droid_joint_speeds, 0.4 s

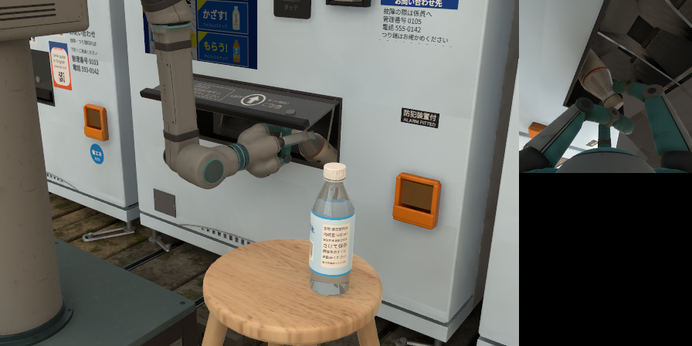R joints 14 86 41 50 -3 -87 0, 636 -206 133, 98 -19 0, 0 0 100, 38, tips 0 35 123, 23 11 177, -24 10 177. Camera -498 -971 553, 74 58 -35, 62 -79 0

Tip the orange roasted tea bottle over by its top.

[0.00, 0.05, -0.02, -0.04, 0.00, 0.01, 0.00, 0.88, 0.000, 0.000, 0.000, 0.000, 0.000, 0.000, 0.000, 0.000, 0.000]
